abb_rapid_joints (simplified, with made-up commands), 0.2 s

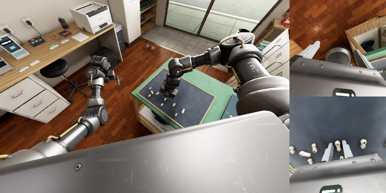R joints 84 33 -118 109 -62 -14 29, 442 -243 21, 0 0 -100, -71 -71 0, 29. L joints 38 -10 1 74 -21 -113 24, 614 154 70, 0 0 -100, 0 -100 0, 110. Torso joints 762. Base. Camera 116 -13 661, 50 -10 -86, -20 -98 0
T_ROB_R: MoveAbsJ [84.2,33.0,-117.9,109.0,-61.8,-14.4,28.5], v10, fine, tool0;
T_ROB_R: g_MoveTo 29.3;
T_ROB_L: MoveAbsJ [37.6,-9.7,0.6,74.1,-20.6,-113.4,24.5], v10, fine, tool0;
T_ROB_L: g_MoveTo 110.0;
Set_torso [761.5];
Set_base [0.0,0.0,0.0];

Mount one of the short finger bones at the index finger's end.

T_ROB_R: MoveAbsJ [84.2,33.0,-117.9,108.9,-61.8,-14.4,28.5], v10, fine, tool0;
T_ROB_R: g_MoveTo 0.3;
